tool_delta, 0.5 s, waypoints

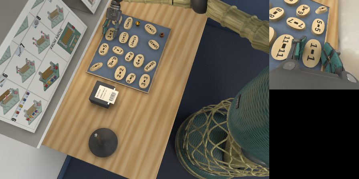R -154 1328 830, -24 71 -66, -94 -1 34, 57. Base. Camera 1369, 0 95 32, 100 0 0

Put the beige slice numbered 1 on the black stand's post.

R538495478500500500492 B500500500
